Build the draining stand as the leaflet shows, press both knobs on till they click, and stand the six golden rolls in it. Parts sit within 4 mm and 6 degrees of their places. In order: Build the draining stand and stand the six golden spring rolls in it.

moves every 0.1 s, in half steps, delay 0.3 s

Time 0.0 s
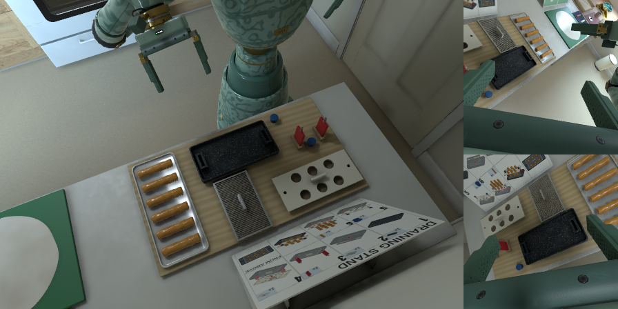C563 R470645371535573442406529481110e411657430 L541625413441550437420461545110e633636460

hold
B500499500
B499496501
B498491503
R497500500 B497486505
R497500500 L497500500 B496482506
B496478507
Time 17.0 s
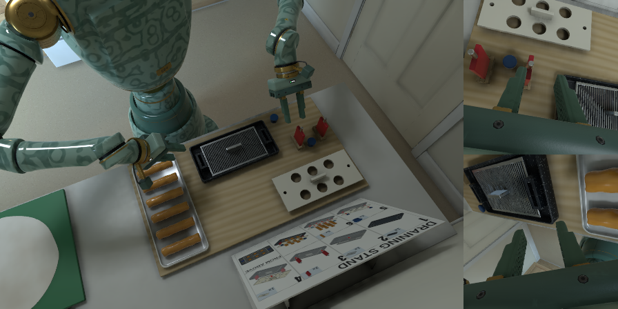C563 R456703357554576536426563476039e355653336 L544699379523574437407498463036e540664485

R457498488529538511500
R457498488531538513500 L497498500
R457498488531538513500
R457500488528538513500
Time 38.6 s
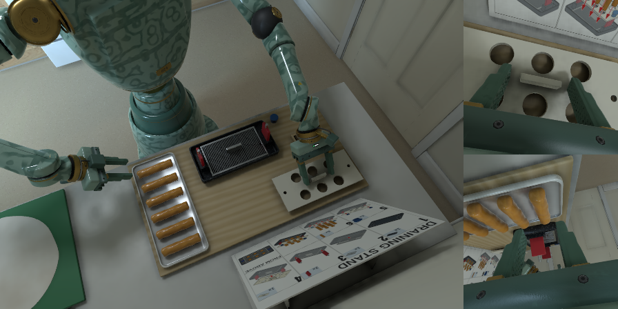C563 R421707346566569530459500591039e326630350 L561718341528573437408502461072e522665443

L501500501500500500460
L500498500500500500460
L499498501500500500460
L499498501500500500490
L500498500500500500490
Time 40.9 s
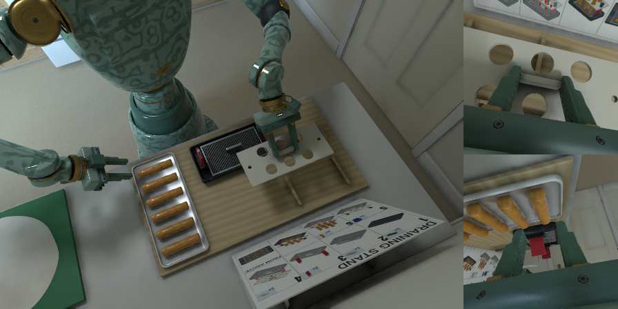C563 R421707346566569530459500591039e326630350 L531695353528572437408501460049e529669456

L402492538e475524490
L413500533e474526489
L431506525
L454514518
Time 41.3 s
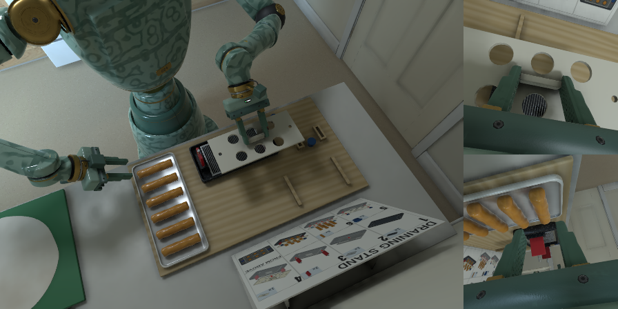C563 R421707346566569530459500591039e326630350 L511691361528572437408501460049e526673456

L474514510
L488510505
hold
hold
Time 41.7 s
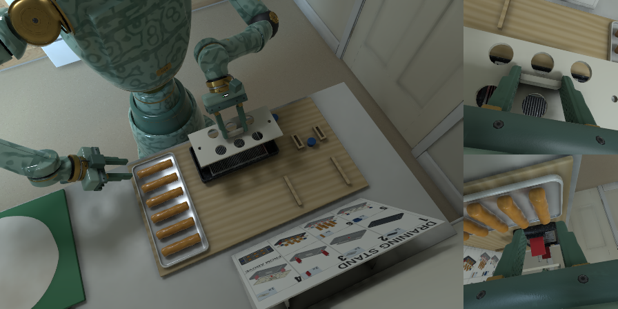C563 R421707346566569530459500591039e326630350 L498694366528573437408500460049e521678455

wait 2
L500504500
L500508503
L500512503
L499510501
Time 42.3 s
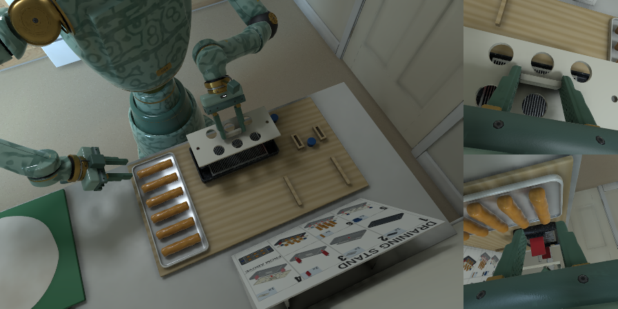C563 R421707346566569530459500591039e326630350 L497695366527573437408500460049e521679455

L500510500
L500508500
hold
hold
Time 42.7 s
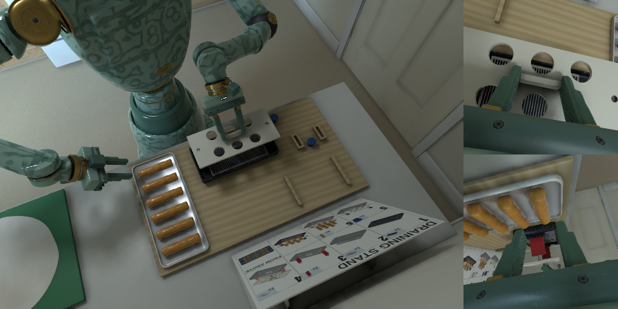C563 R421707346566569530459500591039e326630350 L497697366527573437408500460049e521679456

L500498503
hold
hold
L500506500
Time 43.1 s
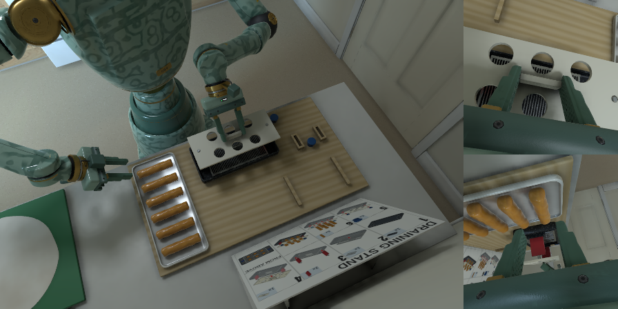C563 R421707346566569530459500591039e326630350 L498698366527573437408500460049e521680457

L500512500
L499514501
L499510501
hold
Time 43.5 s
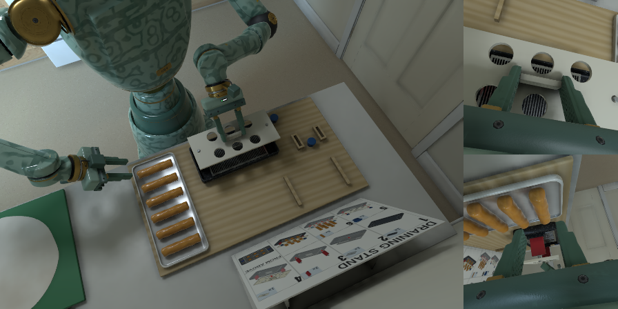C563 R421707346566569530459500591039e326630350 L498699366527573437408500460049e521680457

hold
L501502501500500500523
hold
hold
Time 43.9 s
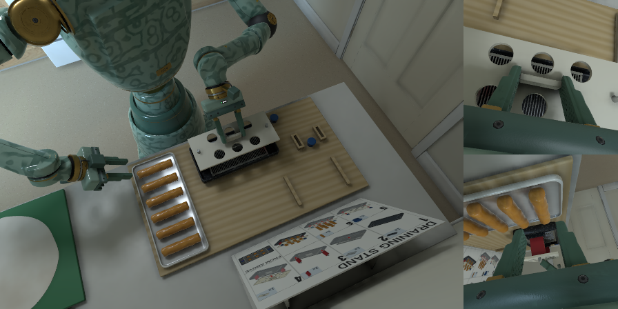C563 R421707346566569530459500591039e326630350 L497700366527573437408500461049e520680458

hold
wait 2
L497482506
L495466515
L504454531
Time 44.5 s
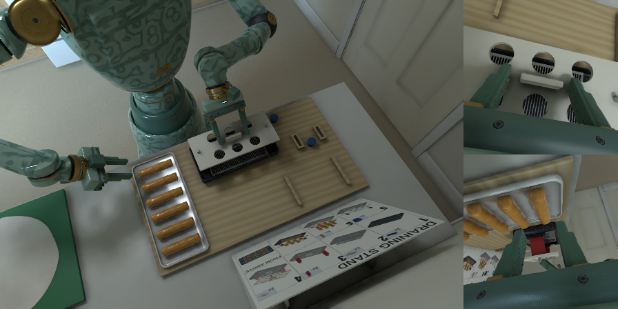C563 R421707346566569530459500591039e326630350 L498701366527573437408500461072e520680458

L520454549503500500500
L542464567504500502500
L561480582504500502479
L573500590e546484607
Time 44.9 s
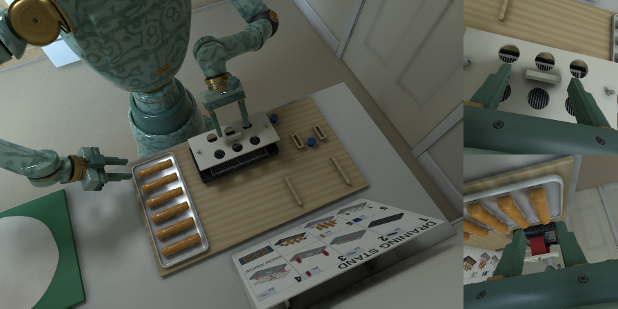C563 R421707346566569530459500591039e326630350 L498694371527573437408500461072e522679458

L576514590504500502491e536480621
L578528583
L576540575503500500500
L565554557503500500500
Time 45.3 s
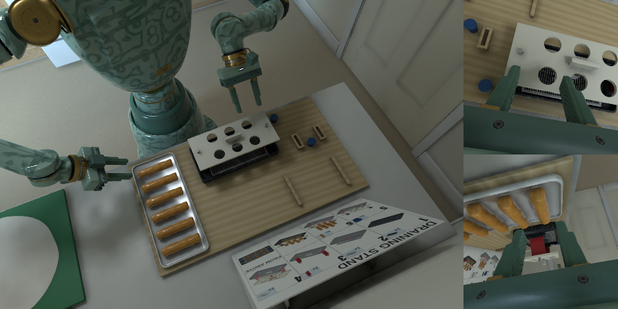C563 R421707346566569530459500591039e326630350 L511691388527574439408500461045e531676474

L551562535503500500500
L534570507503500500500
L520568490
L509552486
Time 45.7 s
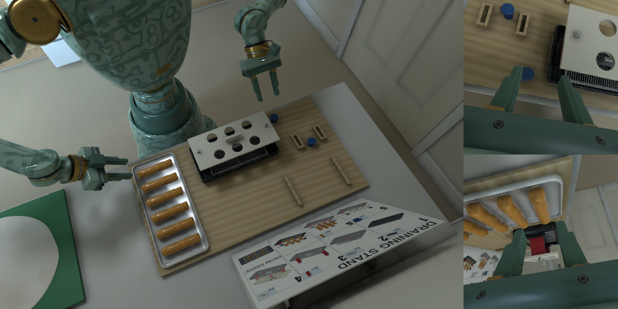C563 R421707347566569530459500591039e326630350 L526702402526576440408501461045e535670502

L503530489
L500514494
hold
hold
